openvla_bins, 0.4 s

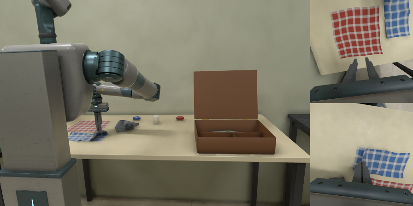R -346 162 1465, 2 97 23, -99 -1 14, 2. L -605 51 1705, 6 97 22, -16 23 -96, 32. Base. Camera 535, -4 -97 -23

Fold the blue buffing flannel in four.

117 106 124 127 127 126 6 128 128 128 128 128 128 63 128 128 128
